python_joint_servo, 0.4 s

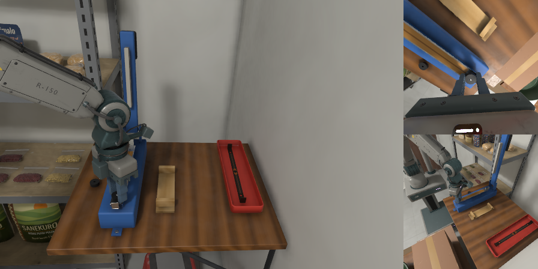R joints -11 26 17 102 -9 53 -10, 515 204 88, 0 0 -100, 67 -74 0, 25. Torso joints 469. Base. Camera 636 -306 575, 12 84 -53, 99 -10 7
arm.servo_j([-0.198, 0.462, 0.289, 1.780, -0.160, 0.926, -0.183])
arm.gripper.move(0.025)
torso.move(0.469)
base.move(0.000, 0.000, 0.000)

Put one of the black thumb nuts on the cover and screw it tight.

arm.servo_j([-0.200, 0.460, 0.287, 1.784, -0.159, 0.924, -0.173])
arm.gripper.move(0.040)
